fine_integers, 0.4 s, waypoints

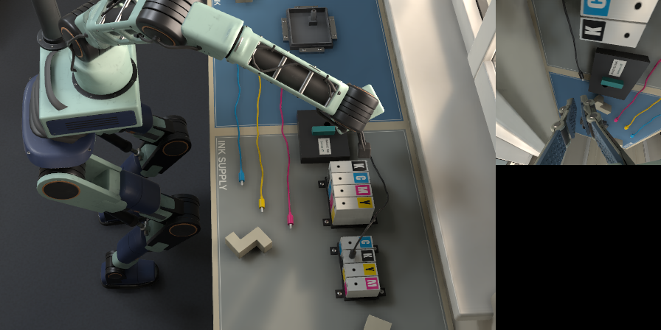R 565 -226 139, 27 54 -79, -90 -15 -41, 11. Base. Camera 196 -1036 1275, 9 53 -84, 99 -16 0
56457,-22587,13856,-19888,15079,1601,1092,0,0,0

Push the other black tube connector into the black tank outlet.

58428,-21353,7927,-19242,17051,4707,2402,-4,-3,0
